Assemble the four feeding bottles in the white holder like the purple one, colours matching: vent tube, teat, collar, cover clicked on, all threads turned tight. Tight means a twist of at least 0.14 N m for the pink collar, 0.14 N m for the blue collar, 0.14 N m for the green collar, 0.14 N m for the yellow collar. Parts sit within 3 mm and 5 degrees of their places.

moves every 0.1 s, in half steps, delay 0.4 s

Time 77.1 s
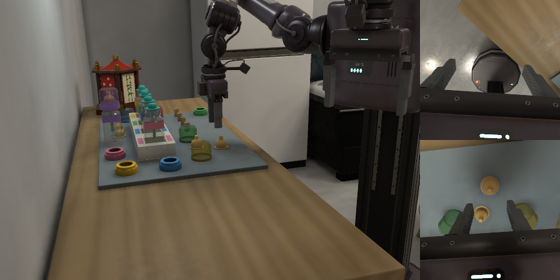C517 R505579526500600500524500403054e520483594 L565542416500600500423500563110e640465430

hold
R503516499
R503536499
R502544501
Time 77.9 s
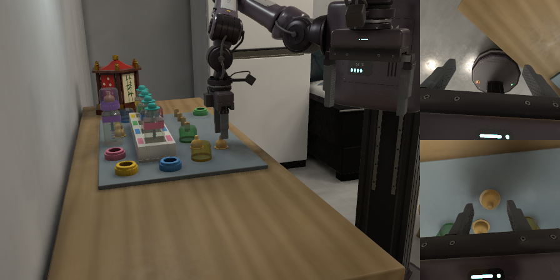C517 R507587526500600500524500403054e516486593 L565542416500600500423500563110e640465430

hold
hold
R502498501500500500474
hold
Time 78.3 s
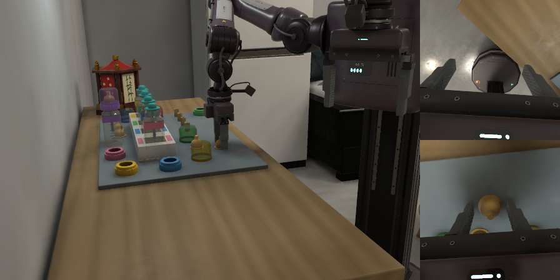C517 R507593526500600500524500403054e514489592 L565542416500600500423500563110e640465430

hold
hold
hold
hold
R503498502500500500495
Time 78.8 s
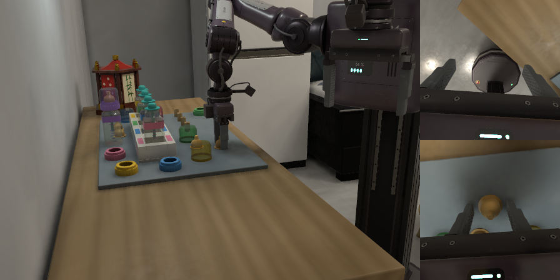C517 R507593526500600500524500403050e514489592 L565542416500600500423500563110e640465430

hold
R503490499
R503474499
R497458501e516474501
R488446497
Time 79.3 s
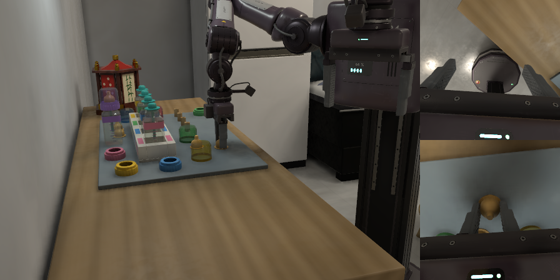C517 R507593526500600500524500403031e514489592 L565542416500600500423500563110e640465430

R471436493
R450430488
R436426484
R428426481
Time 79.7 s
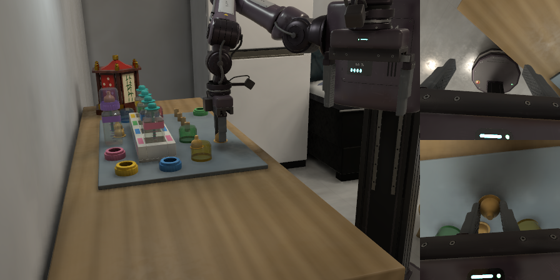C517 R505585526500600500524500403031e517484592 L565542416500600500423500563110e640465430

R425428479
R425432479
R427438480
R426448482
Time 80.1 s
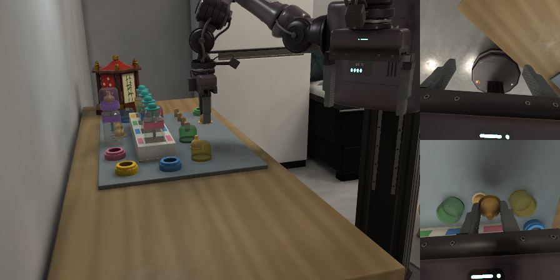C517 R490567522501600500524500403031e519477589 L565542416500600500423500563110e640465430

R427462480
R431476480
R445490485
R465498491
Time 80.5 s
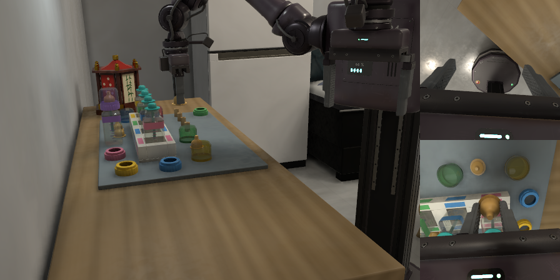C517 R473555517501600500524500403031e519470577 L565542416500600500423500563110e640465430

R483500496
hold
R502498501
hold
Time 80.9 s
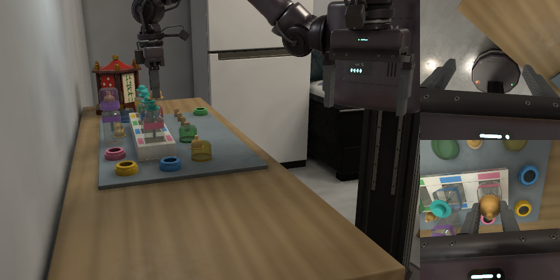C517 R462553514501600500525500403031e516468566 L565542416500600500423500563110e640465430

hold
R502508501501500503500
R503516502
R504522501
R504522501
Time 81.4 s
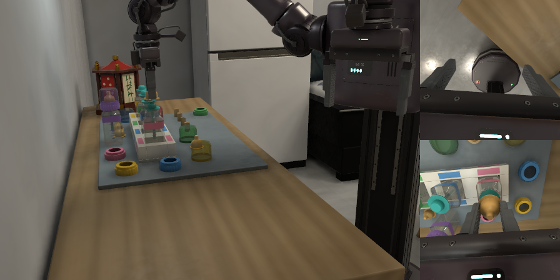C517 R461553514501600500525500403031e516468566 L565542416500600500423500563110e640465430

R504516501
R502510501
hold
hold
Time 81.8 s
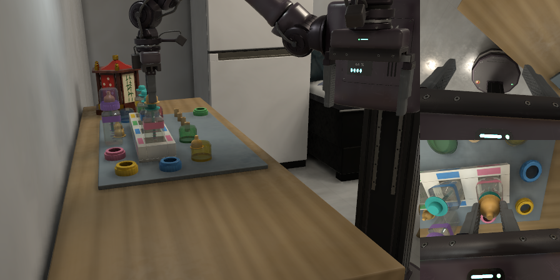C517 R461557514499600500525500403031e515470567 L565542416500600500423500563110e640465430

hold
R503498502500500500523
hold
hold
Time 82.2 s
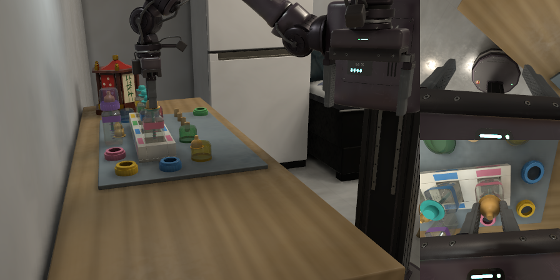C517 R461559514500600500525500403031e514471567 L565542416500600500423500563110e640465430

R503498499
hold
hold
hold
hold
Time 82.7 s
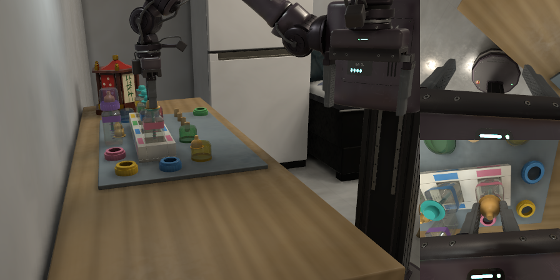C517 R461559514500600500525500403038e514471567 L565542416500600500423500563110e640465430

R504482501
R504456501
R506446502500502500500
R513456506500506500500
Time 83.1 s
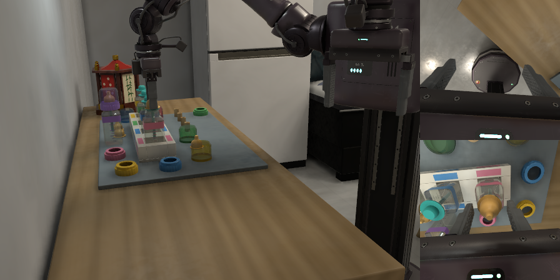C517 R461559514500600500525500403054e514471567 L565542416500600500423500563110e640465430

R522474510500514500500
R532490517500522500500
R542504521500528500500
R548516525500532500500
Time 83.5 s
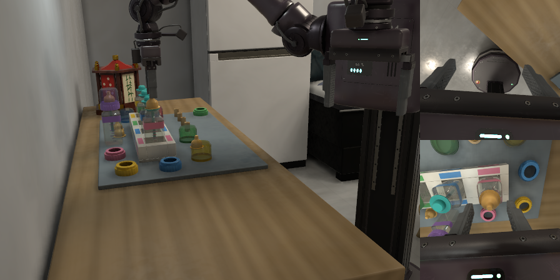C517 R462550514500600500523500403054e518467567 L565542416500600500423500563110e640465430

R550532526500532500500e509510540
R550550526500532500500e506514538
R551562524500534500500
R549570523500534500500
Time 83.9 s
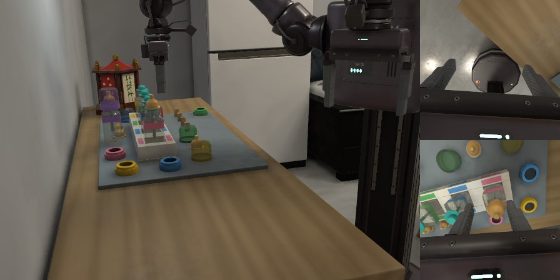C517 R470551518499600500502500400054e519469576 L565542416500600500423500563110e640465430

R547574524501532498500
R545574523501530498500
R537564520500524500500
R527552513499516502500
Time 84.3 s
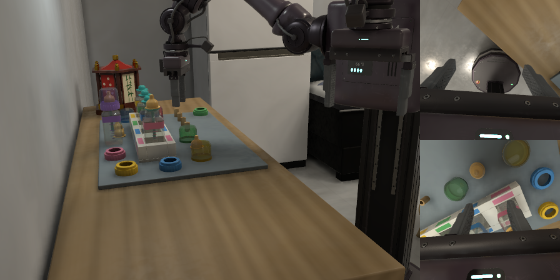C517 R481564524499600500477500403054e519476586 L565542416500600500423500563110e640465430

R516536508500508500500
R508516503
hold
hold
